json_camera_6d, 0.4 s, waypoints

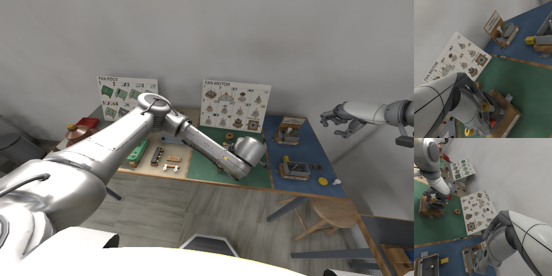R 446 -32 498, 11 44 89, -59 -69 42, 12, tips 16 30 123, 18 71 124, 6 47 80, -11 43 71. L 148 88 668, -22 57 79, -36 70 -61, 13, tips 16 -30 122, 18 -71 124, 7 -47 80, -11 -43 71. Base. Head 7 49. Camera 684, 0 -66 -75
{"right": {"position": [0.446, -0.032, 0.498], "rotation": [-0.801, 0.570, -0.182, -0.588, -0.693, 0.417], "gripper": 0.012, "thumb": [0.016, 0.030, 0.123], "index": [0.018, 0.071, 0.124], "middle": [0.006, 0.047, 0.080], "ring": [-0.011, 0.043, 0.071]}, "left": {"position": [0.148, 0.088, 0.668], "rotation": [0.906, 0.420, -0.049, -0.359, 0.703, -0.614], "gripper": 0.013, "thumb": [0.016, -0.030, 0.122], "index": [0.018, -0.071, 0.124], "middle": [0.007, -0.047, 0.080], "ring": [-0.011, -0.043, 0.071]}, "base": [0.000, 0.000, 0.000], "head": [0.129, 0.850]}

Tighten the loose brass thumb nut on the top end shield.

{"right": {"position": [0.446, -0.031, 0.498], "rotation": [-0.801, 0.570, -0.182, -0.588, -0.694, 0.416], "gripper": 0.012, "thumb": [0.017, 0.030, 0.123], "index": [0.018, 0.071, 0.123], "middle": [0.006, 0.047, 0.080], "ring": [-0.011, 0.043, 0.071]}, "left": {"position": [0.148, 0.088, 0.668], "rotation": [0.906, 0.421, -0.050, -0.360, 0.702, -0.614], "gripper": 0.005, "thumb": [0.017, -0.035, 0.122], "index": [0.018, -0.065, 0.124], "middle": [0.007, -0.047, 0.079], "ring": [-0.011, -0.043, 0.071]}, "base": [0.000, 0.000, 0.000], "head": [0.129, 0.850]}
